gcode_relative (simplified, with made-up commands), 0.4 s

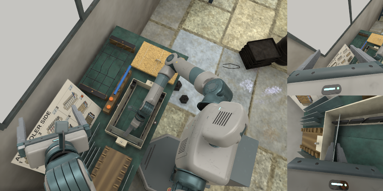R 426 12 28, 26 59 -76, -3 -78 -62, 13. L 576 199 847, 66 -44 -61, -69 -68 -24, 128. Base. Camera 308 267 1460, 8 -36 -93, -92 -39 7

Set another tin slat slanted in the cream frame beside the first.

T1 G91 G1 X-4.8 Y-12.2 Z39.6 A-1.2 B-1.2 C3.3 S13.3
